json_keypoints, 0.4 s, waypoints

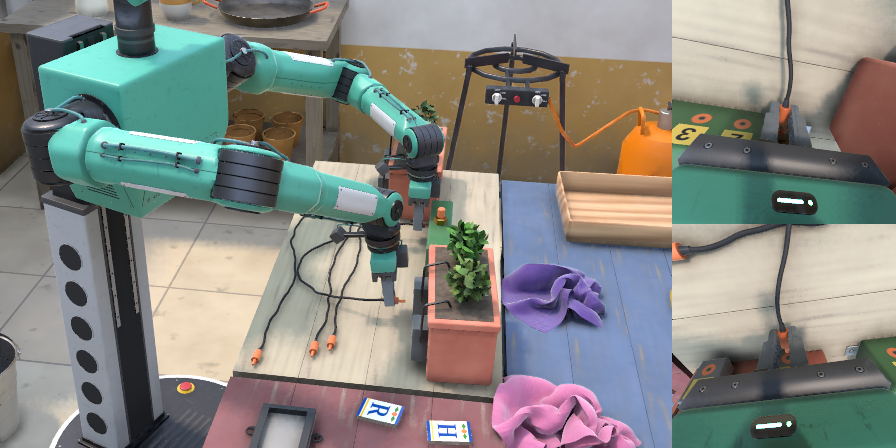R 574 90 50, 12 6 -99, -40 92 1, 13. L 493 403 45, -1 1 -100, -36 93 1, 13. Base. Camera 1200 -1263 1066, -42 76 -50, 87 49 1
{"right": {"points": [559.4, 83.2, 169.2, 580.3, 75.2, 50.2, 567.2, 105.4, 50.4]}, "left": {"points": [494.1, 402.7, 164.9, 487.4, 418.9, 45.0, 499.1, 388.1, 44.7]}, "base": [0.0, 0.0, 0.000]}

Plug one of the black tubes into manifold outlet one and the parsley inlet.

{"right": {"points": [559.4, 82.9, 169.3, 577.8, 80.8, 50.4, 569.8, 99.1, 50.5]}, "left": {"points": [505.7, 406.2, 166.0, 502.1, 416.0, 46.0, 509.2, 397.3, 45.9]}, "base": [-0.7, -0.3, 0.001]}
